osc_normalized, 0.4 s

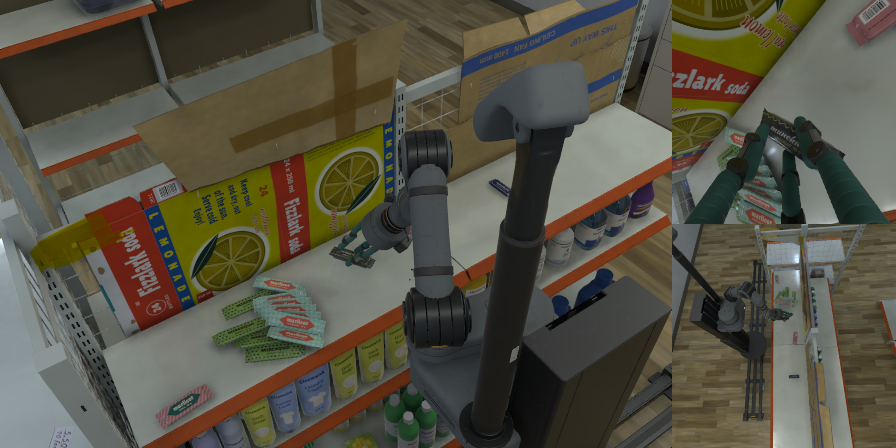R 544 71 97, 52 30 -80, 9 -95 -30, 38. Base. Camera -406 589 1227, 65 -33 -69, -52 -85 -7

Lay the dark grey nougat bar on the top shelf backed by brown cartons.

[0.050, -0.596, 0.004, 0.007, 0.001, -0.343, 0.42, 0.000, 0.000, 0.000]
